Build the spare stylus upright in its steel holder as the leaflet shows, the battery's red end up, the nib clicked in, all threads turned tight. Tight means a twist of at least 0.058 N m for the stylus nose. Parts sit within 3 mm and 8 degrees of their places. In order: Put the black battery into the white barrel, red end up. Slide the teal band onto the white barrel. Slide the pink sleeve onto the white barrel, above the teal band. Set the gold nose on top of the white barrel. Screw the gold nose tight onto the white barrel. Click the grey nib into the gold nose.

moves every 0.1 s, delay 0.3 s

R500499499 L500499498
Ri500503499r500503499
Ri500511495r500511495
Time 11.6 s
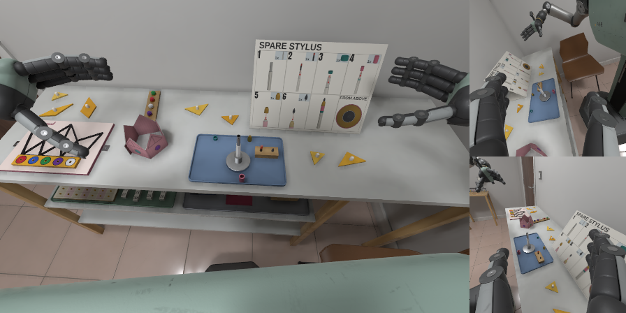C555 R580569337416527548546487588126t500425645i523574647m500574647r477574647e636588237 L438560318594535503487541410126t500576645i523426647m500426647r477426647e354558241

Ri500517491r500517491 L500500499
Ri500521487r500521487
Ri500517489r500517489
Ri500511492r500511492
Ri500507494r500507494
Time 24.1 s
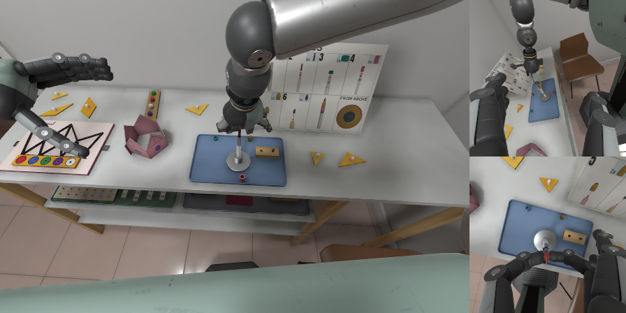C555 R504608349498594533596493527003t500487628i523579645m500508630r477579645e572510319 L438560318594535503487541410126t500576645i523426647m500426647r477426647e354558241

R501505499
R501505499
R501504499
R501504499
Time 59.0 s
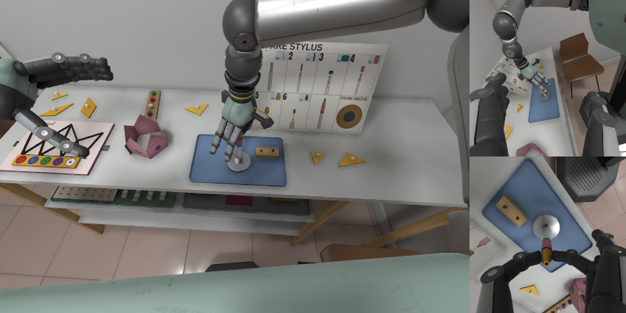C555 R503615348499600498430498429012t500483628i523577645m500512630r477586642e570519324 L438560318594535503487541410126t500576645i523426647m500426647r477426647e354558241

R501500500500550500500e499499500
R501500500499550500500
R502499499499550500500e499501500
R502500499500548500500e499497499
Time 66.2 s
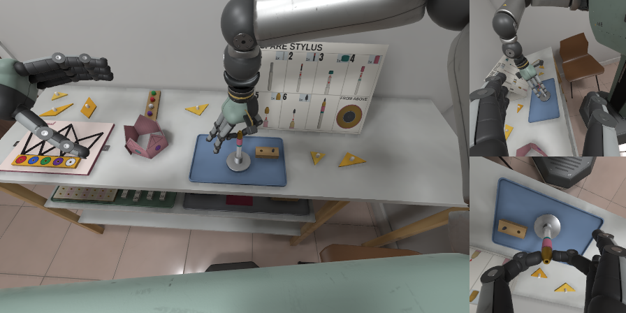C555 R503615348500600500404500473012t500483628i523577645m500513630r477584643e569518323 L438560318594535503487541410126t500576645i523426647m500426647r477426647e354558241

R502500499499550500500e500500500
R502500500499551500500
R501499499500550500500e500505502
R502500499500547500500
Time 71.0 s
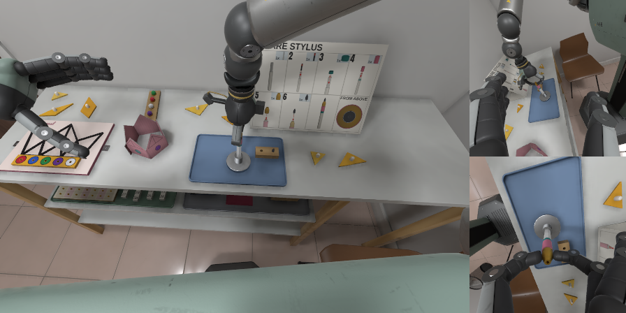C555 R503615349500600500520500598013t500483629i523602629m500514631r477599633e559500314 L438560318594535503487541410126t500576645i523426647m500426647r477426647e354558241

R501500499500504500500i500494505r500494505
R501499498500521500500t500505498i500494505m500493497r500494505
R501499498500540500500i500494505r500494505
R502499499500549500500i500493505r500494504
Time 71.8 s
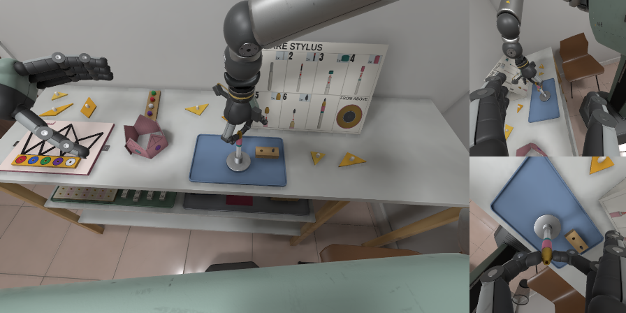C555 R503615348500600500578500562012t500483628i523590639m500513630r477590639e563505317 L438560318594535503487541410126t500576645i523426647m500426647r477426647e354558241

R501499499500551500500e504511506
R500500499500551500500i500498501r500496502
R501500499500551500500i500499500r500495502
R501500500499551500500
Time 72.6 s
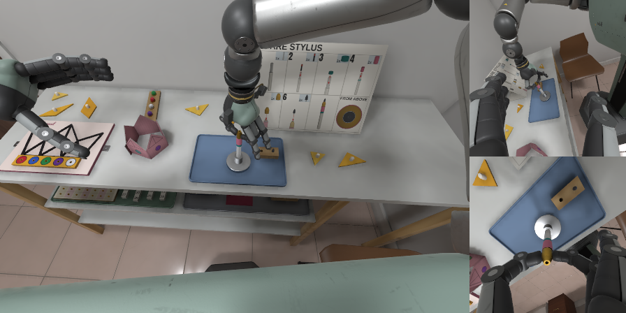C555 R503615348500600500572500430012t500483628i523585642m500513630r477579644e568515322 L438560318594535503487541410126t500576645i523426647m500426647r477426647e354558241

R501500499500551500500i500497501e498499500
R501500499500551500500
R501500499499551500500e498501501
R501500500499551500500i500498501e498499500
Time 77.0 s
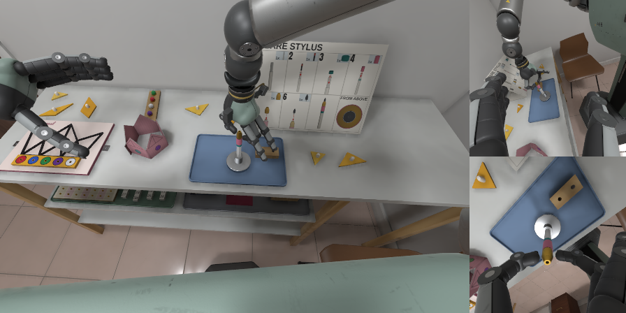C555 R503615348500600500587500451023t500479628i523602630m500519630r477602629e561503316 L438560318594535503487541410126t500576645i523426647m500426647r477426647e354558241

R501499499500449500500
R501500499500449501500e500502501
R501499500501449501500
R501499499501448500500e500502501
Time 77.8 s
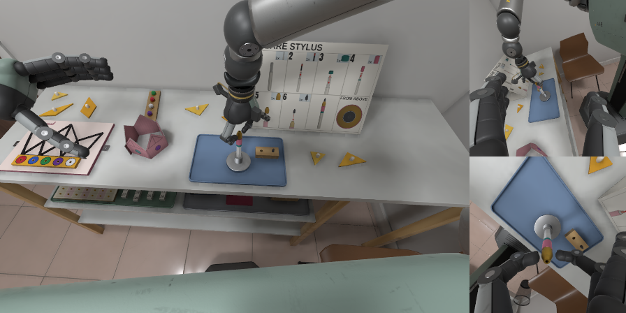C555 R503615348500600500560500580023t500479628i523602630m500519630r477602629e561503316 L438560318594535503487541410126t500576645i523426647m500426647r477426647e354558241

R501499499500488500500
Rm500495500
R501501499500499501500t500503500m500495500
Rt500499500m500498499
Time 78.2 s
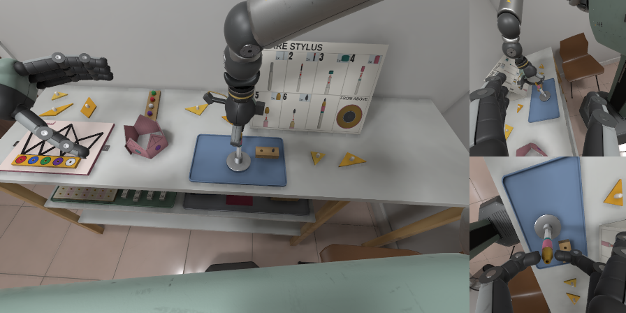C555 R503615348501600500520500598016t500482628i523602630m500516630r477602629e559501315 L438560318594535503487541410126t500576645i523426647m500426647r477426647e354558241

Rt500501499i500497502m500496498r500497503
Rt500503498i500494505m500493496r500494505
Ri500494505
R501499499500504500500t500505498i500494505m500493497r500494505
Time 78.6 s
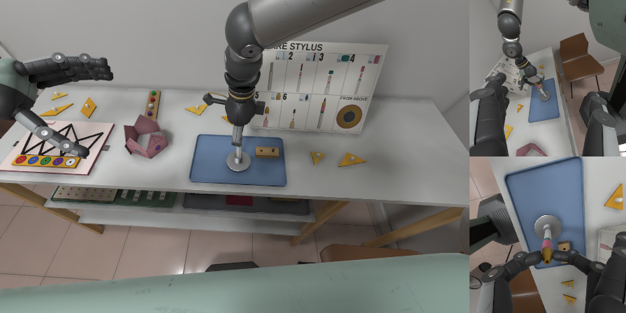C555 R503615348500600500519500598014t500482629i523602630m500514631r477602629e560501315 L438560318594535503487541410126t500576645i523426647m500426647r477426647e354558241

R502499499500521500500i500494505m500493497r500494505
R502500499500540500500i500493505r500493505
R502500499500549500500i500493504r500494504
R501500499500551500500i500495503
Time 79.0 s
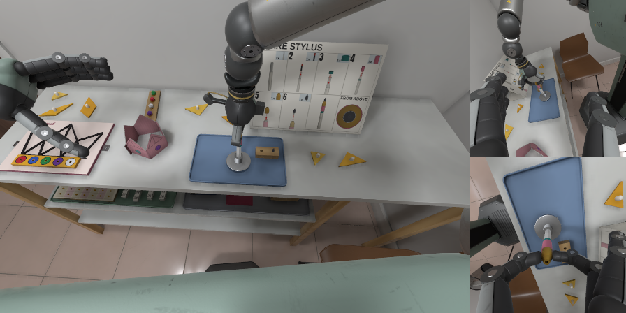C555 R503615348500600500532500595012t500483628i523595636m500513630r477595635e561502315 L438560318594535503487541410126t500576645i523426647m500426647r477426647e354558241

R501500499499551500500i500494503r500495503
R501499499499550500500i500493504r500495503
R500500499500550499500
R500500499500551499500i500495503r500496502
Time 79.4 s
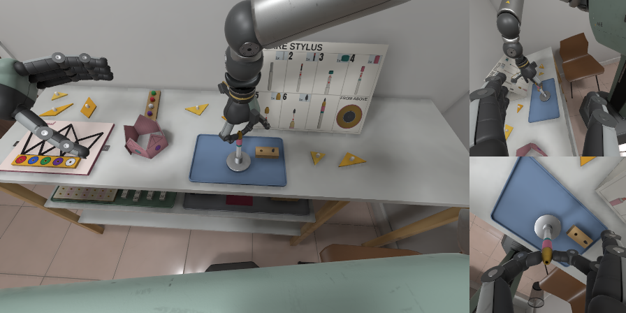C555 R503615348500600500588500547012t500483628i523587641m500513630r477589640e565507319 L438560318594535503487541410126t500576645i523426647m500426647r477426647e354558241

R500499499500550500500e503510505
R501500499500550500500
R501500499500551500500i500499500r500497501
R501500499499550500500
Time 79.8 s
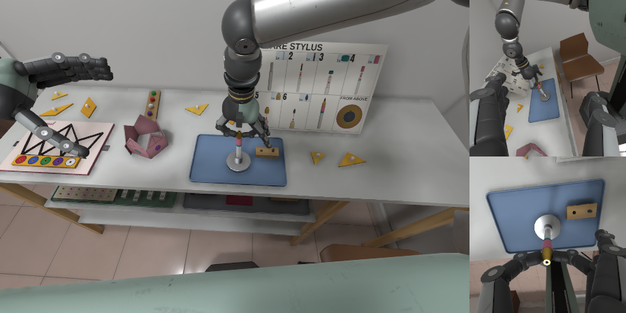C555 R503615348500600500598500483012t500483628i523581644m500513630r477584643e566511321 L438560318594535503487541410126t500576645i523426647m500426647r477426647e354558241

R501500500499550500500r500497501e502510504
R501500500500551500500i500498500r500497501
R500499499500551500500e498505502
R500500499500550500500e498500500
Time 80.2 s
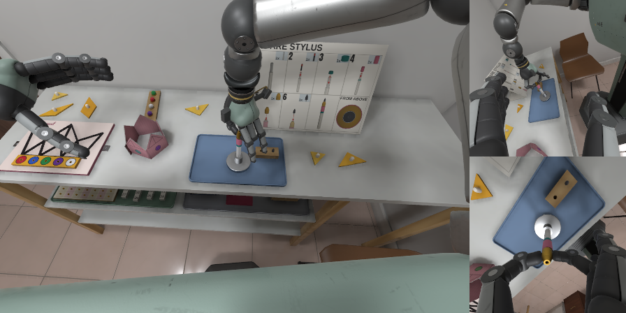C555 R503615348500600500559500419012t500483628i523579645m500513630r477580644e568517323 L438560318594535503487541410126t500576645i523426647m500426647r477426647e354558241

R501500500500550500500
R501500500499550500500e498500500
R501500500499551500500
R501499500500551500500e499502501
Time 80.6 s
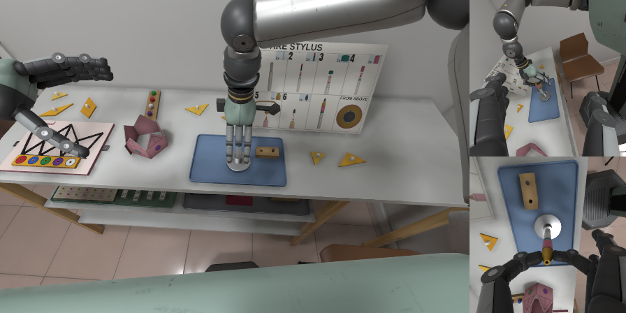C555 R503615348500600500486501401012t500483628i523577645m500513630r477578645e569518323 L438560318594535503487541410126t500576645i523426647m500426647r477426647e354558241

R502500499500550500500e498498500
R502500499500551500500
R501500499499551500500e498499500
R502500500499550500500e498498499
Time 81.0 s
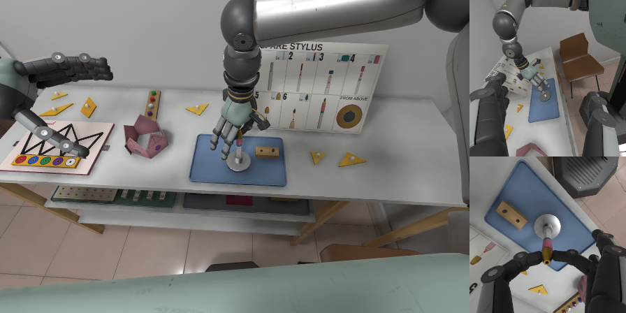C555 R503615348500600500416500446012t500483628i523577645m500513630r477578645e569519323 L438560318594535503487541410126t500576645i523426647m500426647r477426647e354558241

R501499500500551500500e499502501
R501500499500551500500e500500500
R502500499500551500500
R502500499500551500500e499501500
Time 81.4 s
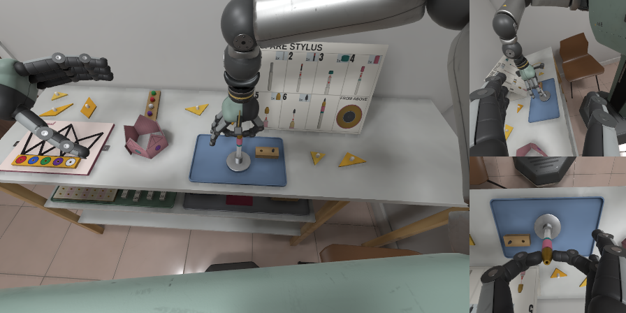C555 R503615349500600500402500520012t500483628i523577645m500513630r477578645e569519324 L438560318594535503487541410126t500576645i523426647m500426647r477426647e354558241

R502500499499551500500e499499500
R501499499499546500500
R501500499500529500500
R502500499500510500500
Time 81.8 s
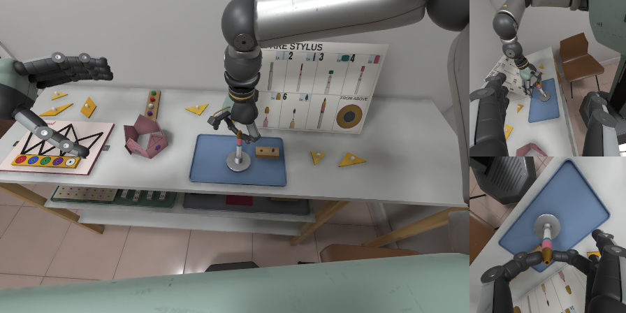C555 R503615349500600500443500582012t500484628i523577645m500513630r477578645e569518323 L438560318594535503487541410126t500576645i523426647m500426647r477426647e354558241

hold
hold
R500500499501495500500t500503499m500494498
R500499499501488500500t500501499m500498499
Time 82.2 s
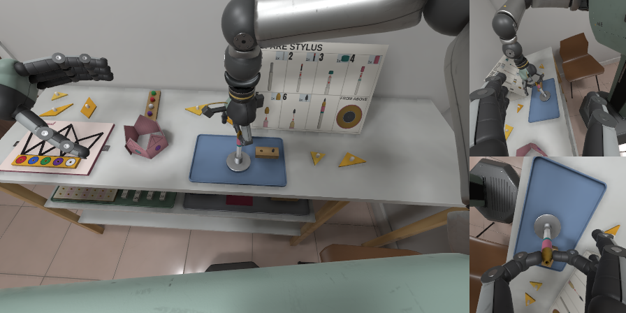C555 R503615348500600500466500594012t500483628i523577645m500513630r477578645e570520324 L438560318594535503487541410126t500576645i523426647m500426647r477426647e354558241

R500499499500473500500t500499500m500501500e497491497
R500499499500458501500
R500499498500451501500t500499500
R501499498501449500500t500499500m500501500e494489496
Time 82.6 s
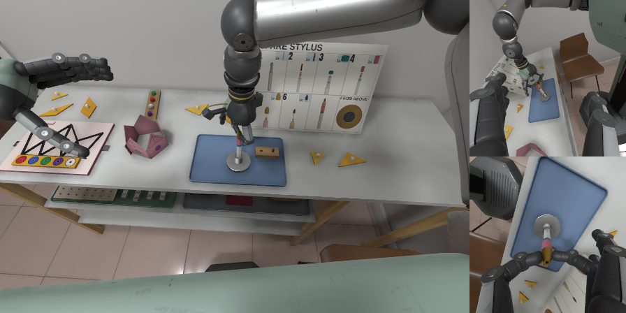C555 R503615348500600500454500589013t500483628i523577645m500513630r477578645e569520324 L438560318594535503487541410126t500576645i523426647m500426647r477426647e354558241

R501499499501448500500t500497500i500503499m500504500r500503499
R500499499500449500500t500495500m500505500
R500499499500450500500t500497500i500507497r500507497e492488495
R501499499501449500500t500499501i500514492m500502500r500513492
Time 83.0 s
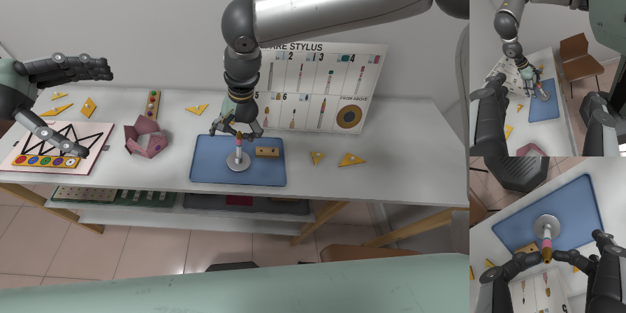C555 R503615348500600500403500525017t500481628i523578645m500516630r477578645e567514321 L438560318594535503487541410126t500576645i523426647m500426647r477426647e354558241

R502499498501450500500i500516490r500514492
R501499499500449501500i500516490r500513491e492489495
R501500499500450500500i500511492r500511492
R501499499501450500500i500507495r500505496
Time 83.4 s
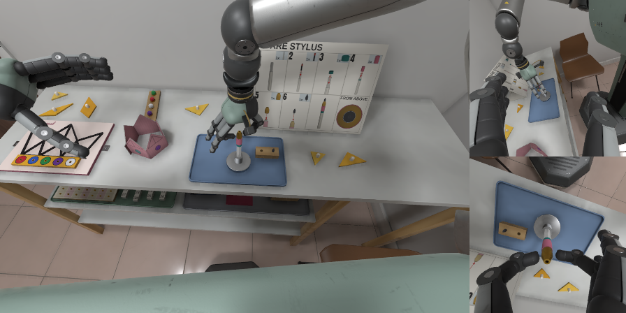C555 R503615348500600500409501459023t500479628i523587640m500519630r477588640e565510320 L438560318594535503487541410126t500576645i523426647m500426647r477426647e354558241

R501499498501449500500
R502499499500450501500i500502498r500504496e497497498
R502500499500449501500e500502501
R501499499501449500500e499502501
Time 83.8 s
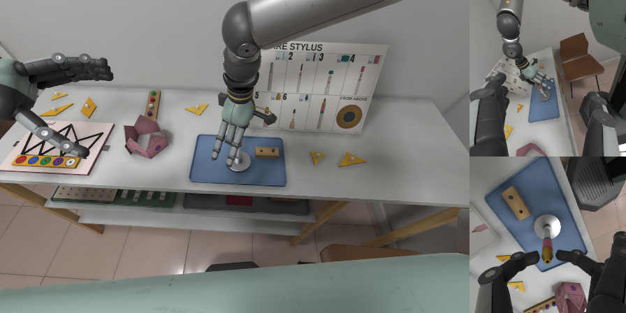C555 R503615348500600500462501408023t500479629i523601630m500519630r477599632e562505317 L438560318594535503487541410126t500576645i523426647m500426647r477426647e354558241

R501499499501449500500e499502501
R501499499500449500500r500502498
R502499499500449500500e499501501
R501499499501449501500
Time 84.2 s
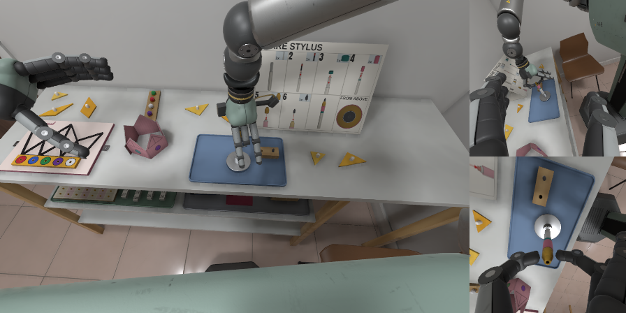C555 R503615348500600500546500411023t500479629i523602629m500519630r477599632e562504317 L438560318594535503487541410126t500576645i523426647m500426647r477426647e354558241

R501500500501450501500r500503498e500503502
R501499500501449500500
R501499499500449500500r500504496e498502501
R501499499500449500500r500503497e499502501
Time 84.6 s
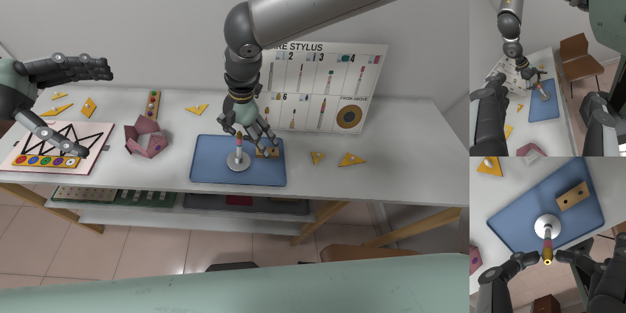C555 R503615348500600500591500459023t500479629i523602629m500519630r477598633e561503316 L438560318594535503487541410126t500576645i523426647m500426647r477426647e354558241

R501500499500449501500e500503502
R501499499501449501500e499500500
R501499499501450500500
R501499499501451500500
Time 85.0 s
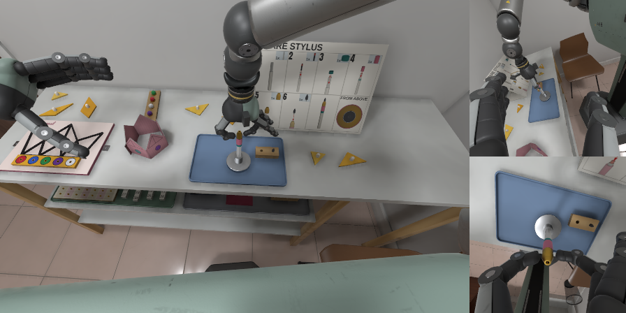C555 R503615348500600500590500543023t500479629i523602629m500519630r477602630e561503317 L438560318594535503487541410126t500576645i523426647m500426647r477426647e354558241

R501499499500458500500
R501499499500468500500t500502500m500498500
R501500499500479500500t500505500m500495500
R501500499500489501500
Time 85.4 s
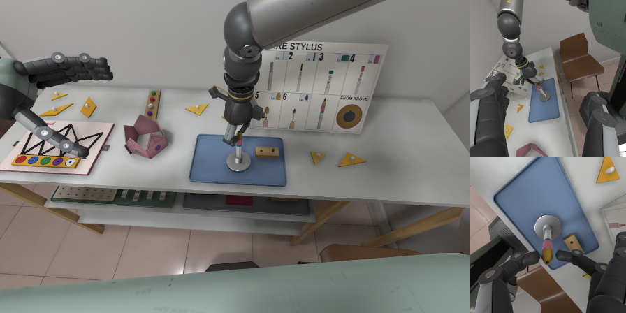C555 R503615348500600500547500588023t500479629i523602629m500519630r477602629e560501315 L438560318594535503487541410126t500576645i523426647m500426647r477426647e354558241

R501500500500495501500t500504500m500495500
Rt500503500m500495500
R501500499t500500499m500497499
Rt500503497i500496504m500492495r500496504
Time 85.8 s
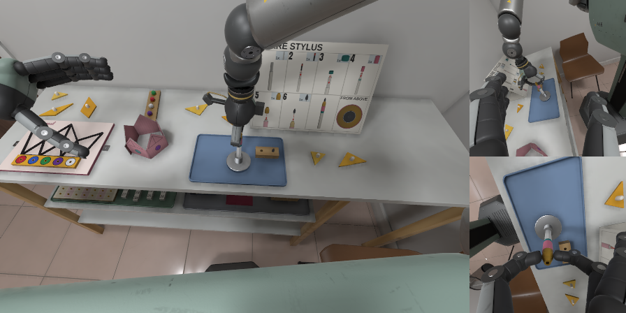C555 R503615348500600500520500598015t500483629i523602629m500515631r477602629e558499314 L438560318594535503487541410126t500576645i523426647m500426647r477426647e354558241

Rt500507495i500494505m500487492r500494505
Rt500508495i500494505m500487492r500494505
R501499499501503500500t500509496i500494505m500486493r500494505
R501499498500521500500i500494505r500494505
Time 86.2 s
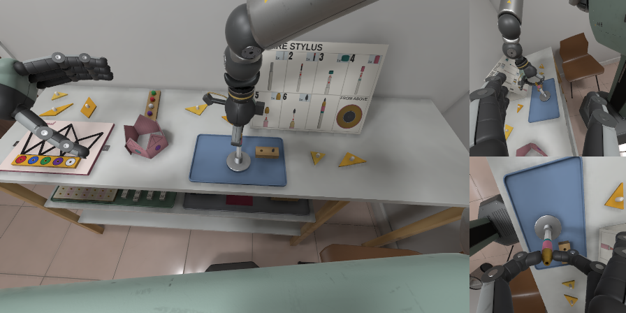C555 R503615348500600500520500598012t500483628i523601630m500513630r477601631e558499314 L438560318594535503487541410126t500576645i523426647m500426647r477426647e354558241

R501499498500540500500i500493505r500493505
R501499499499549500500i500494504
R501499500499550500500
R501500499500550500500i500495503m500486492r500496503
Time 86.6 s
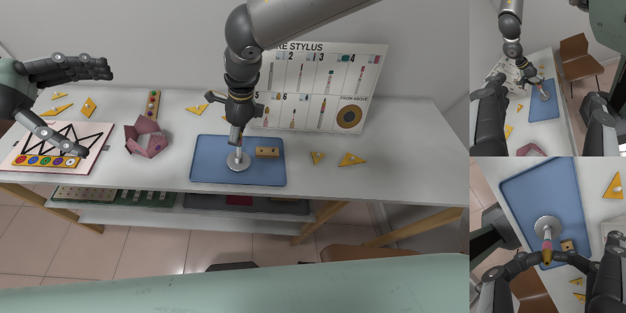C555 R503615348500600500548500587011t500484628i523593638m500513630r477592638e560501315 L438560318594535503487541410126t500576645i523426647m500426647r477426647e354558241

R501499498500550500500i500495503r500495503
R501499498499550500500e504510506
R501499499499549500500i500496502r500499500
R501499499500550500500r500499500
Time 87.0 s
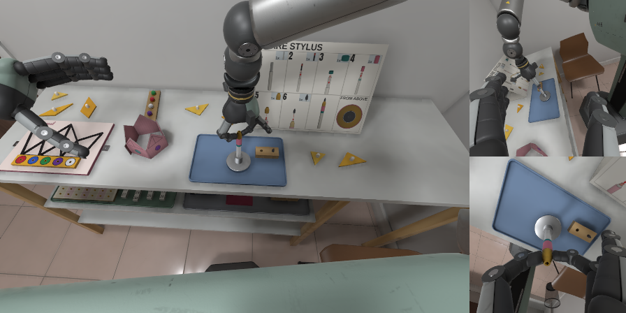C555 R503615348500600501592500539011t500484628i523588641m500513630r477589640e563505318 L438560318594535503487541410126t500576645i523426647m500426647r477426647e354558241

R501499499500550500500r500498501
R501499499500551500500i500497501r500496502
R501499500499550500500
R501499499499549500500e502510504
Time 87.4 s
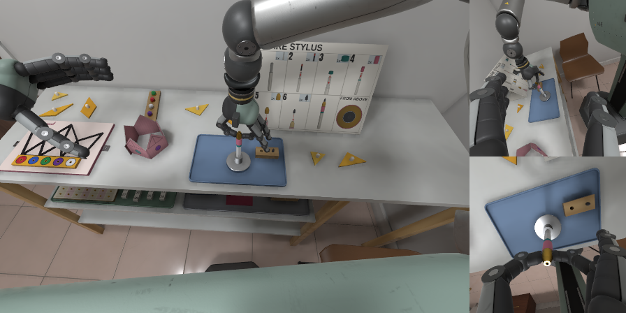C555 R503616348500600500590500456011t500484628i523583643m500513630r477584642e566512321 L438560318594535503487541410126t500576645i523426647m500426647r477426647e354558241

R501499499500549500500i500497501r500497501
R501499499500550500500
R501499499500550500500
R501500499500549500500r500498501e499503501
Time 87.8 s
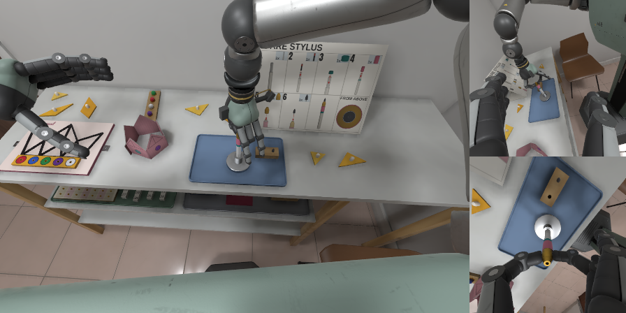C555 R503615348500600500536500407011t500484628i523579644m500513630r477581644e568517323 L438560318594535503487541410126t500576645i523426647m500426647r477426647e354558241

R501500499500549500500e497497499
R501499499500544500500
R501500499500538500500e498501501
R501500500500535500500e498496499
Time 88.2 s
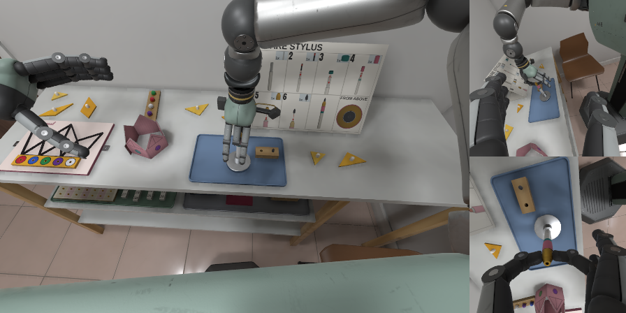C555 R503615348500600500471500404011t500484628i523578645m500513630r477578645e569519323 L438560318594535503487541410126t500576645i523426647m500426647r477426647e354558241

R501500499500534500500
R501500499499534500500
R501500500499534500500e498501501
R502500500500534500500e496496499
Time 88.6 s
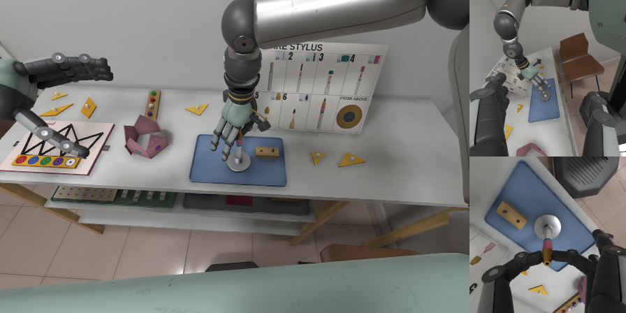C555 R503616348500600500419500441011t500484628i523578645m500513630r477577645e569519324 L438560318594535503487541410126t500576645i523426647m500426647r477426647e354558241

R501500499500534500500
R501500499500534500500
R502500499500532500500e498502501
R502500499500520500500
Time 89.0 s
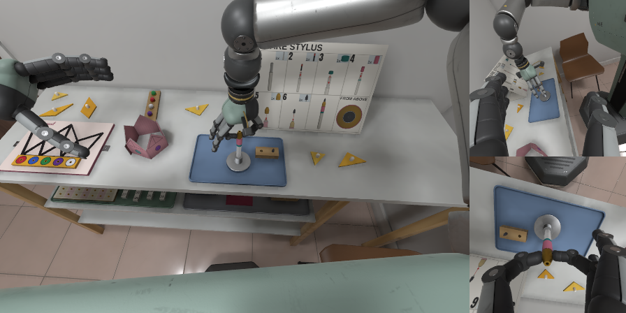C555 R503616348500600500402500482011t500484628i523578645m500513630r477577645e569519323 L438560318594535503487541410126t500576645i523426647m500426647r477426647e354558241

hold
hold
R501500499500511500500
R501500499500522500500e496497499
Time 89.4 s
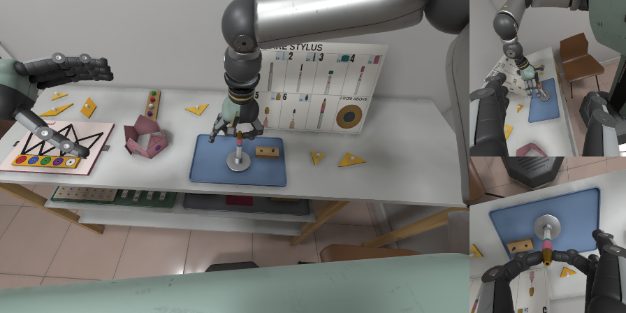C555 R503616348500600500402500519011t500484628i523578645m500513630r477577645e569520324 L438560318594535503487541410126t500576645i523426647m500426647r477426647e354558241

R501501499500526500500e495493498
R501501499500527500500
R502501499499527500500
R502501499499524500500
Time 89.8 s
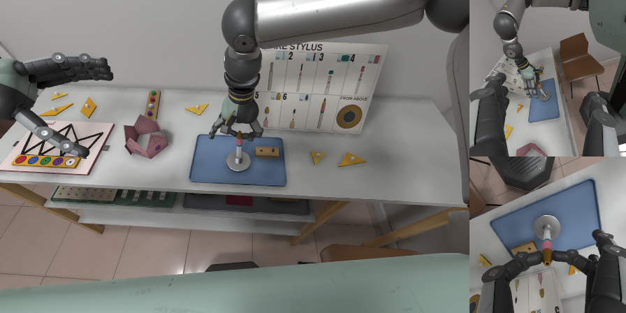C555 R503616348500600500408500539011t500484628i523578645m500513630r477577645e569519324 L438560318594535503487541410126t500576645i523426647m500426647r477426647e354558241

R502501499500515500500
hold
hold
R502501499500508500500e497500500
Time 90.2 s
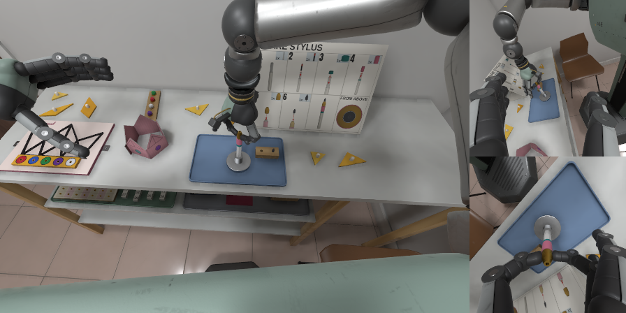C555 R503616348500600500428500570011t500484628i523578645m500513630r477577645e570520324 L438560318594535503487541410126t500576645i523426647m500426647r477426647e354558241

R502501499500517500500
R502500499499520499500e497501501
R501500499499520500500e495495499
R501501499500520500500
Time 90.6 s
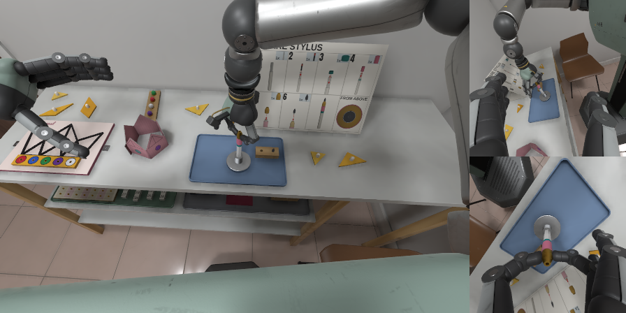C555 R503616348500600501436499577011t500484628i523578645m500513630r477577645e570520324 L438560318594535503487541410126t500576645i523426647m500426647r477426647e354558241

R502500499500519500500
R502500499500512500500
hold
hold
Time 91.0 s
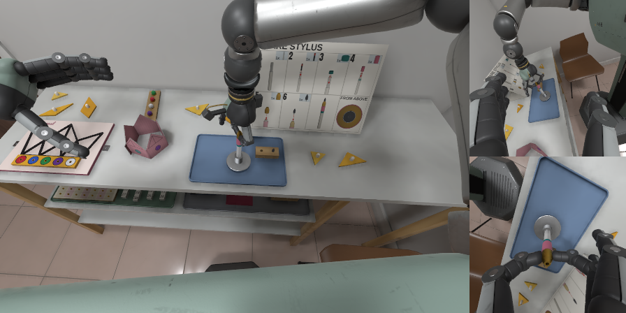C555 R503616348500600500462500592011t500484628i523578645m500513630r477577645e569519324 L438560318594535503487541410126t500576645i523426647m500426647r477426647e354558241

R501499499t500506497m500489494
R501498499t500502499m500496498
Rt500499500m500499500
Rm500501500
Rt500499500
Rt500499500m500501500
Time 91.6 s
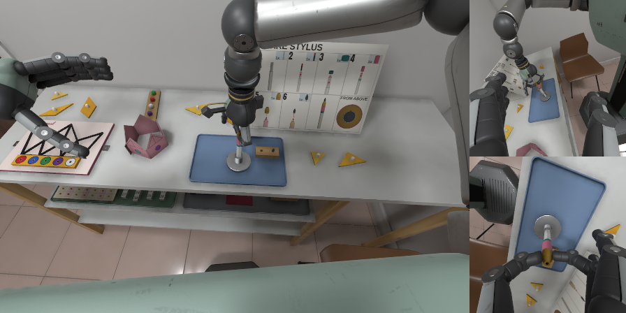C555 R503616348500600500468500595011t500484628i523578645m500513630r477577645e570520324 L438560318594535503487541410126t500576645i523426647m500426647r477426647e354558241

Rt500497500m500503500
Rt500494500i500508496m500505499r500508496
Rt500495500i500514492r500514492
Rt500498500i500514492m500503500r500514492
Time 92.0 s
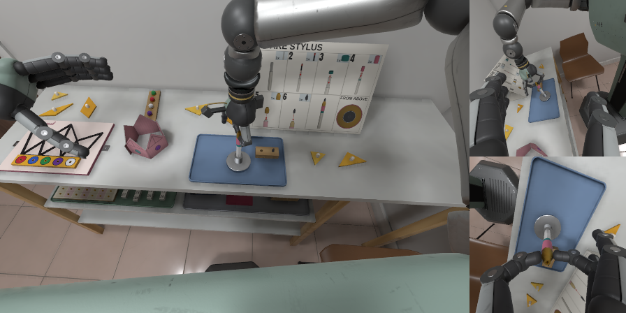C555 R503615348500600500468500595015t500482628i523578645m500515631r477577645e569520324 L438560318594535503487541410126t500576645i523426647m500426647r477426647e354558241

R501498499i500513492r500513491
R501491499i500510493r500512492
R502482499500499500500t500500501i500509494r500509493e499488496
R504476499500493500500i500507495r500507495e502483493
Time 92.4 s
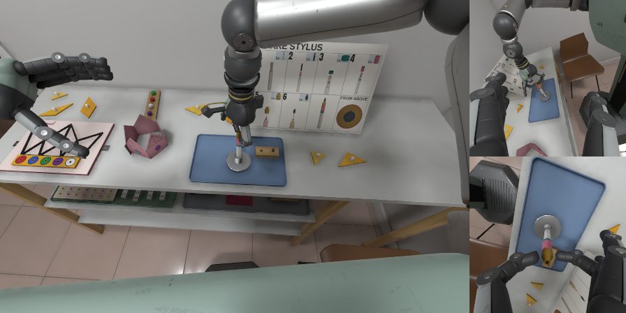C555 R503615348500600500468500595024t500478628i523589639m500519630r477589639e569520324 L438560318594535503487541410126t500576645i523426647m500426647r477426647e354558241

R507475499500484501500e505484492
R513485501499471502500e510489493
R518497503499460502500i500501499e513493494
R519504503499455502500e510496496
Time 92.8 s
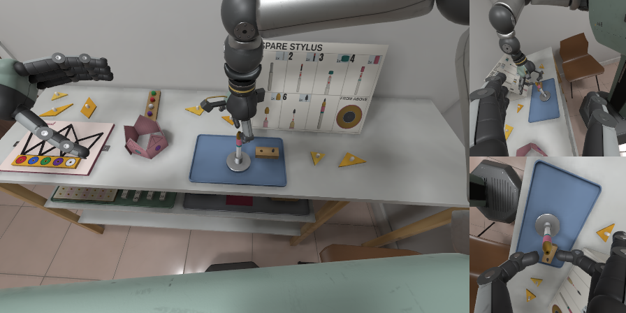C555 R504609348500600500464500593024t500478629i523601631m500520630r477600631e570516322 L438560318594535503487541410126t500576645i523426647m500426647r477426647e354558241

R518505503499454502500e508495496
R516506502498454501500e502495497
R515506502498454501500e498495498
R514505502498455500500e495494498
